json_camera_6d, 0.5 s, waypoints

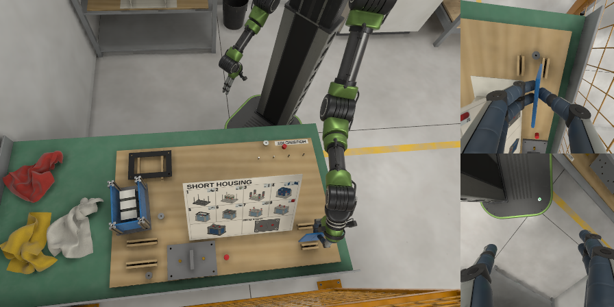R 19 -406 1712, -7 41 91, -63 69 -36, 126, tips 0 -75 146, 12 74 147, -12 74 147. L 320 288 1055, -7 41 91, 12 91 -40, 0, tips 0 8 144, 12 -8 146, -12 -8 146. Base. Camera 2075, 7 -41 -91
{"right": {"position": [0.019, -0.406, 1.712], "rotation": [0.774, 0.597, -0.212, -0.630, 0.690, -0.357], "gripper": 0.126, "thumb": [0.000, -0.075, 0.146], "index": [0.012, 0.074, 0.147], "middle": [-0.012, 0.074, 0.147]}, "left": {"position": [0.320, 0.288, 1.055], "rotation": [0.991, -0.078, 0.111, 0.116, 0.909, -0.401], "gripper": 0.000, "thumb": [0.000, 0.008, 0.144], "index": [0.012, -0.008, 0.146], "middle": [-0.012, -0.008, 0.146]}, "base": [0.000, 0.000, 0.000]}

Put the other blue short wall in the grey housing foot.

{"right": {"position": [0.019, -0.406, 1.712], "rotation": [0.774, 0.596, -0.213, -0.630, 0.690, -0.357], "gripper": 0.126, "thumb": [0.000, -0.075, 0.146], "index": [0.012, 0.074, 0.147], "middle": [-0.012, 0.074, 0.147]}, "left": {"position": [0.282, 0.231, 1.034], "rotation": [0.989, -0.087, 0.118, 0.126, 0.914, -0.387], "gripper": 0.000, "thumb": [0.000, -0.019, 0.127], "index": [0.012, 0.014, 0.134], "middle": [-0.012, 0.015, 0.134]}, "base": [0.000, 0.000, 0.000]}
